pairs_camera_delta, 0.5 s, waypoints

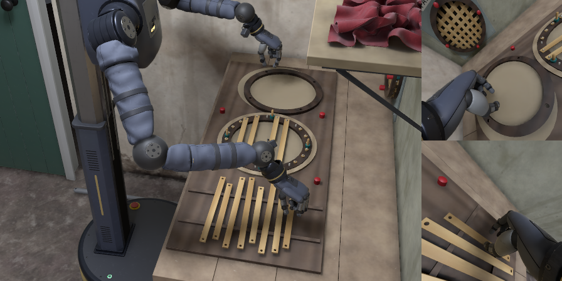R 242 209 1688, -2 85 52, 98 13 -16, 11, tips 15 28 125, 15 65 126, 6 44 74, -10 40 66, -21 39 59. L 225 -292 2185, 1 77 64, -98 -13 17, 12, tips 15 -28 124, 15 -66 126, 6 -44 74, -10 -40 66, -21 -39 60. Base. Camera 1285, -1 -77 -63

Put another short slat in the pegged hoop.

R: position x=-4 y=+17 z=+16 grip=-1 thumb thumb_x=+0 thumb_y=-1 thumb_z=+0 index index_x=+0 index_y=+0 index_z=+0 middle middle_x=+0 middle_y=+0 middle_z=+0 ring ring_x=+0 ring_y=+0 ring_z=-1 little little_x=+0 little_y=+0 little_z=-1 | L: position x=+0 y=+0 z=+0 grip=+1 thumb thumb_x=+0 thumb_y=+0 thumb_z=+0 index index_x=+0 index_y=+0 index_z=+0 middle middle_x=+0 middle_y=+0 middle_z=+0 ring ring_x=+0 ring_y=+0 ring_z=-1 little little_x=+1 little_y=+0 little_z=-1 | base forward=+0 left=+0 turn_left=+0.0
